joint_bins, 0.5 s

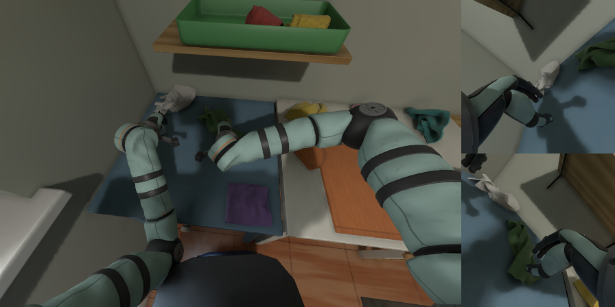R joints 94 34 -89 107 53 -106 141, 573 -1 804, 38 -1 -92, 92 -3 38, 22, tips 13 22 104, 18 57 105, 3 57 105. L joints 38 -13 16 114 9 -84 19, 611 213 812, 37 4 -93, -92 -12 -37, 35, tips 13 -16 105, 18 -63 105, 3 -63 105. Torso joints 142. Base. Head -3 41. Camera 212 -4 1237, 55 -4 -83, -5 -100 1

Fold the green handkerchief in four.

114 118 116 129 106 110 150 100 128 126 128 128 130 128 128 130 128 128 128 128 127 128 129 128 110 128 128 128 128 128 128 128 128 128 129 128 128 128 128 128
